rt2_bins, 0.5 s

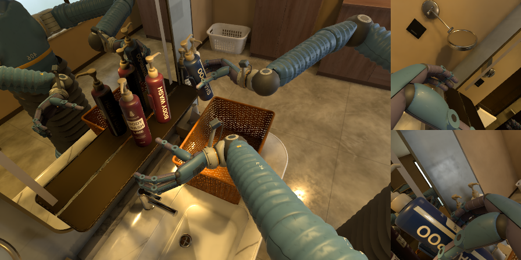R 925 -22 455, 84 48 -24, 52 -85 10, 59, tips 14 -12 142, 24 62 143, 5 63 144, -10 64 139. L 885 338 431, 98 19 1, 19 -98 -1, 110, tips 15 21 141, 23 -104 142, 6 -104 142, -10 -104 137. Camera 575 577 937, 36 -56 -74, -87 -48 -6

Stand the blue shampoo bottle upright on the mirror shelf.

0 181 134 129 168 104 94 157 128 127 128 128 128 128 128 128 128 128 128 128 128 129 128 128 128 128 13 128 128 128 128 128 128 128 128 128 128 128 128
